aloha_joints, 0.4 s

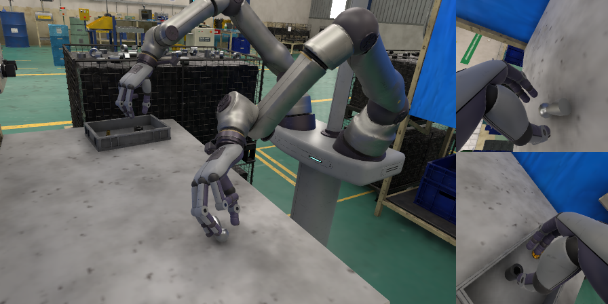R joints -1 36 87 -7 25 -25, 629 -254 98, 0 0 -100, 91 42 0, 45, tips 16 21 137, 25 82 138, 6 82 138, -11 31 88. L joints -2 49 103 -111 59 100, 653 320 39, -1 55 -83, -93 -31 -19, 54, tips 19 -13 137, 25 -83 138, 5 -83 137, -11 -30 88. Camera 939 746 405, -51 -76 -39, -84 53 6
[-0.041, 0.861, 1.790, -1.942, 1.037, 1.754, 0.51, 0.019, -0.013, 0.137, 0.025, -0.083, 0.138, 0.005, -0.083, 0.137, -0.011, -0.030, 0.088, -0.017, 0.630, 1.510, -0.114, 0.429, -0.431, 0.43, 0.016, 0.021, 0.137, 0.025, 0.082, 0.138, 0.006, 0.082, 0.138, -0.011, 0.031, 0.088]

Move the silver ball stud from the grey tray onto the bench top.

[-0.017, 0.780, 1.691, -1.622, 0.750, 1.383, 0.44, 0.017, -0.019, 0.137, 0.025, -0.083, 0.137, 0.005, -0.083, 0.137, -0.011, -0.030, 0.088, -0.017, 0.631, 1.510, -0.115, 0.429, -0.431, 0.43, 0.017, 0.021, 0.137, 0.025, 0.082, 0.138, 0.005, 0.082, 0.137, -0.011, 0.031, 0.088]
